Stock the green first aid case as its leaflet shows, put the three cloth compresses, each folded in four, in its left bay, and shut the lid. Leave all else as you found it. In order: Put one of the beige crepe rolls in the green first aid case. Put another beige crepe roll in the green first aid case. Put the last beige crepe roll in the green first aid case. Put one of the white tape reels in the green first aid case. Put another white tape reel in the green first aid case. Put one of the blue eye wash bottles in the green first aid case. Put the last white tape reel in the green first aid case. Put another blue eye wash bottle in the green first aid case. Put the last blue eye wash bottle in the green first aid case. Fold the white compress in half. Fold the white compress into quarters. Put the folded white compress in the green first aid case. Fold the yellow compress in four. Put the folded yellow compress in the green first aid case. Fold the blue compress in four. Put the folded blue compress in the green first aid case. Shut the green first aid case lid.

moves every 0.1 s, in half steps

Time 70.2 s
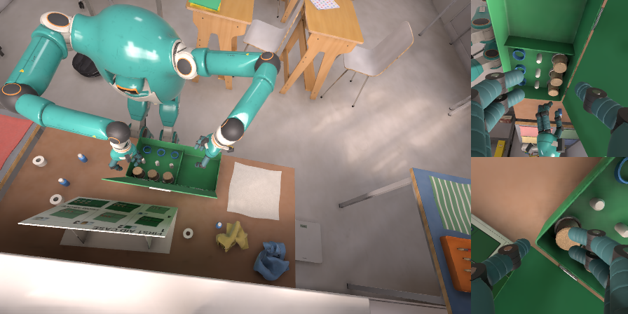C563 R426722341490599492580512559044t500469646i512529646m488530647e361660363 L498694344458591501497500400056t500537646i512464647m488464647e553635411

R410476493504508498500e413482511
R410484487504506498500e415484514
R411490481502506500500t500498500
R412500473
R415506462
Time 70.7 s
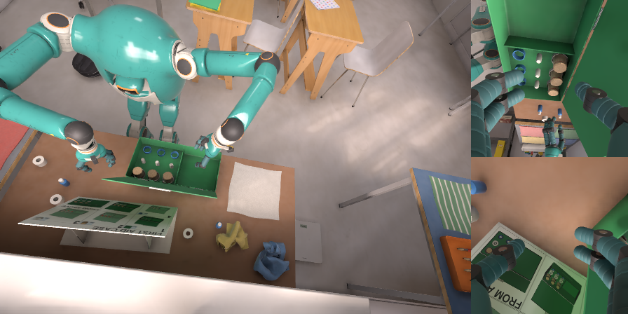C563 R402719335491599494583510555054t500464645i512535646m488535647e339657366 L498694344458591501497500400056t500537646i512464647m488464647e553635411

R416512456
R418512456
R418510456500500500500
R416512456e462500519
R416510456e466498518
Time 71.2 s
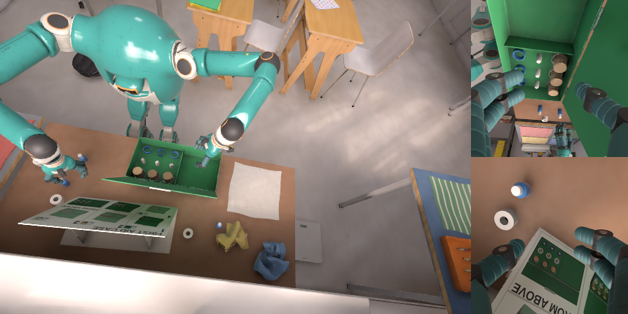C563 R379722322491599494583510555054t500464645i512535646m488535647e326658371 L498694344458591501497500400056t500537646i512464647m488464647e553635411

R418512458e472504516
R424524459e479512513
R435536460
R447550464
R460558473
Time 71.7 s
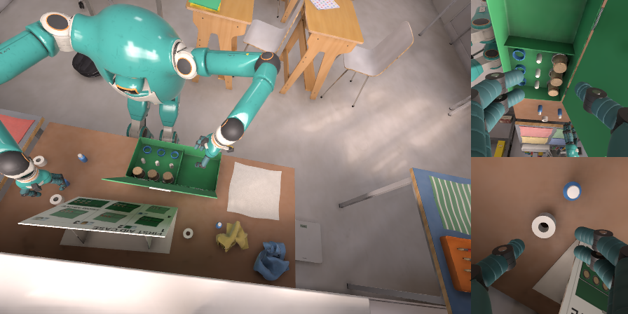C563 R361732311492599495583510555054t500464645i512535646m488535647e322662374 L498694344458591501497500400056t500537646i512464647m488464647e553635411

R475546481
R486530488
R493514495
hold
hold
hold
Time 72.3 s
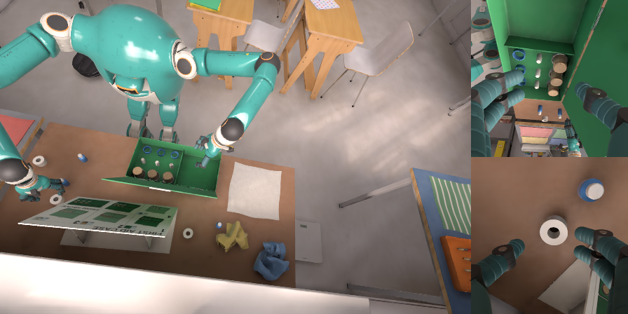C563 R358737309491599494583510555054t500464645i512535646m488535647e322666374 L498694344458591501497500400056t500537646i512464647m488464647e553635411

R502504500
R502510498
R501520496
R501530496
R501536496
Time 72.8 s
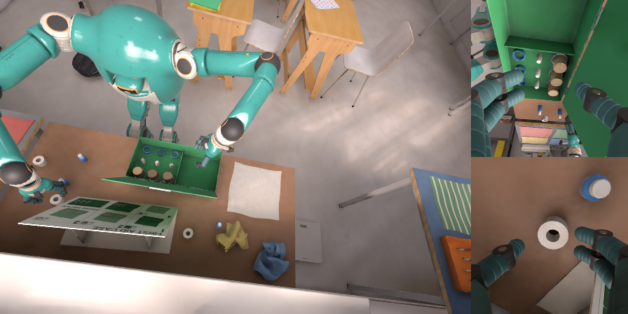C563 R359742308491599494583510555054t500464645i512535646m488535647e324669373 L498694344458591501497500400056t500537646i512464647m488464647e553635411

R501536496
R502534498
R502532500
R500522500
R500514500
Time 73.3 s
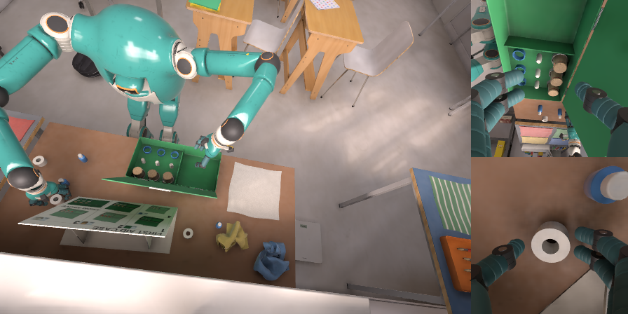C563 R359750307491599494583510555054t500464645i512535646m488535647e326674373 L498694344458591501497500400056t500537646i512464647m488464647e553635411

hold
R500502500
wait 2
Rt500505500i500495500m500495500
hold
Rt500505500m500495500
Rt500505500i500495500m500495500
